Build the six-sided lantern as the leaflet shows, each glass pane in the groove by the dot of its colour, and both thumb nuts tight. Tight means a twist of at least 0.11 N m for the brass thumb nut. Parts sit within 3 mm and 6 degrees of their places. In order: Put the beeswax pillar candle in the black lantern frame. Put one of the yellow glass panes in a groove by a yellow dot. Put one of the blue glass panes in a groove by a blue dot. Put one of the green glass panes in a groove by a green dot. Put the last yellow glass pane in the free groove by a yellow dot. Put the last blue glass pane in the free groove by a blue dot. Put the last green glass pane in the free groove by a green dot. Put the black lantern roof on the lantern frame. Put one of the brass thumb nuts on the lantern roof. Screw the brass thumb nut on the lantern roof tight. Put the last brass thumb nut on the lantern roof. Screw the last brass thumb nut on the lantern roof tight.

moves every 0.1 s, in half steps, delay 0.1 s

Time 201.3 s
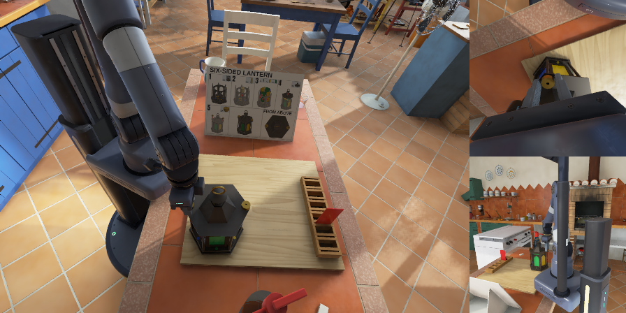C549 R479642325503600499494501600031e441524372

R500500500498394499500
R500500500498396499500
R500500500498420499500
R500500498498460500500
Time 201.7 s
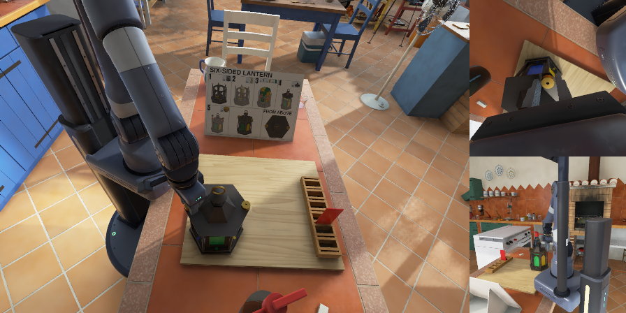C549 R479643325503600500427502568031e441524372

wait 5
R498500500
hold
hold
R500500500
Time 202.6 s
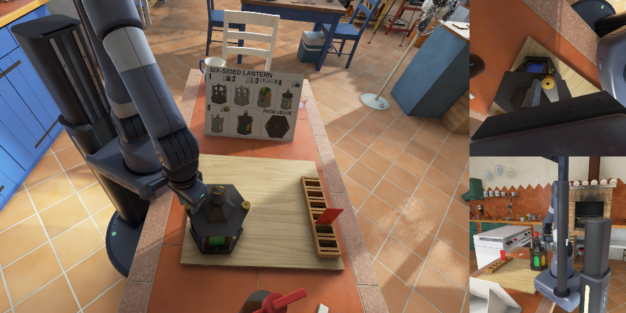C549 R479643325503600500421502561031e441524372

hold
R500500500500500500469
hold
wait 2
R500500500500506500500
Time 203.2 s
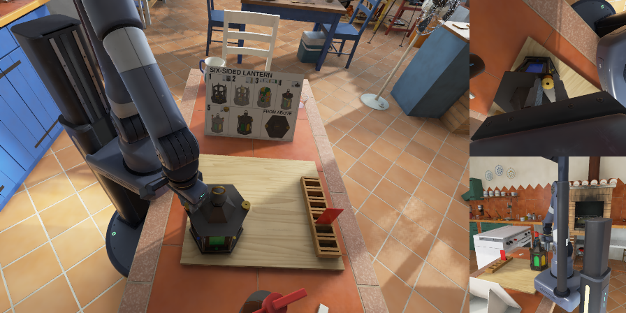C549 R479643325503600500421502561023e441524372

R500500500502542500500
R500500500502582500500
R500500500502600500500
R500500500504602501500
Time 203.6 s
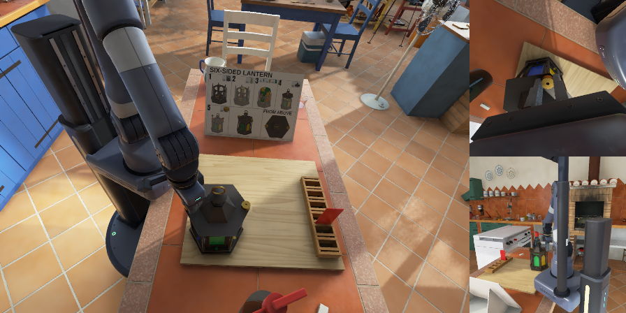C549 R479643325503600499444502583023e441524372

R500500500504602501500
R500500500504604501500
R500500500504602499500
R500500500504602499500
